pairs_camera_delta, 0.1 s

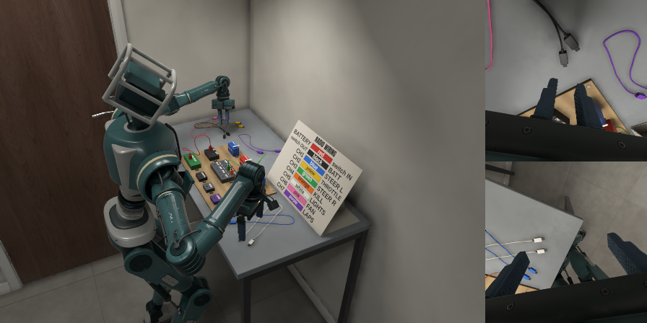R 27 204 1291, 0 82 57, -48 50 -72, 110. L -97 -201 2080, 2 95 30, 93 10 -37, 25. Base. Camera 1109, -1 -82 -57

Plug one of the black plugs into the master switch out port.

R: position x=+0 y=+0 z=+0 | L: position x=-1 y=+7 z=+4 rotation rx=-3.7 ry=-14.1 rz=-4.0 | base forward=+0 left=+0 turn_left=+0.0
